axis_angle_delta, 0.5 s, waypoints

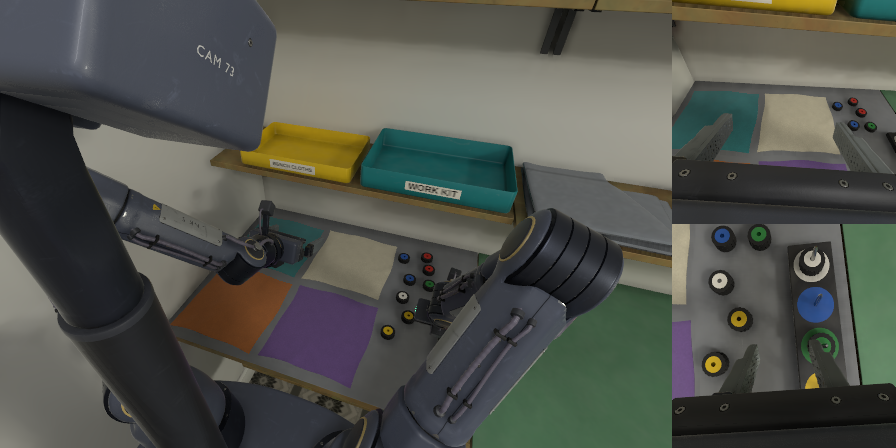R 463 -255 90, 47 -1 -88, -1 -100 0, 54. L 452 104 283, 90 -6 -44, -7 -100 0, 110. Base. Camera -117 -180 819, 74 24 -62, 32 -95 1

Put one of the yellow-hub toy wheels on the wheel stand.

right position: -0.8 9.4 -1.3; rotation: 0.28 -0.67 0.69 0.6
left position: 0.0 0.0 0.0; rotation: -0.35 -0.88 -0.33 0.1
base: 0.0 0.0 0.0
